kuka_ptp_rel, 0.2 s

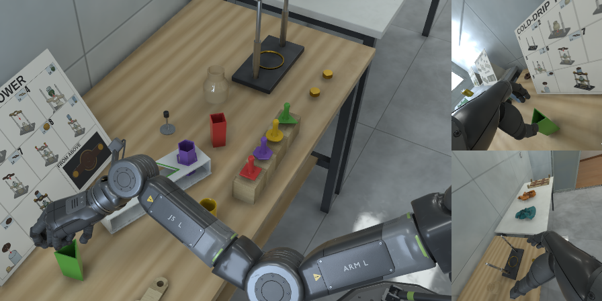R joints 11 134 29 136 -87 80 -9, 382 -302 1201, 76 16 -62, 3 -98 -22, 96, tips 15 -12 123, 21 106 124, 4 106 125, -13 107 122, -28 104 102. L joints 56 29 -24 63 1 -72 49, 684 446 884, 18 16 -97, -72 -65 -24, 55, tips 15 -11 124, 24 -82 126, 6 -82 125, -10 -40 66, -21 -39 59. Torso joints 262. Base. Camera 100 854 1800, 34 -60 -72, -87 -50 1

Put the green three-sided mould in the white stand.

L: PTP_REL {A1 -0.17, A2 -0.02, A3 -0.22, A4 -0.33, A5 -0.03, A6 0.46, A7 0.31}
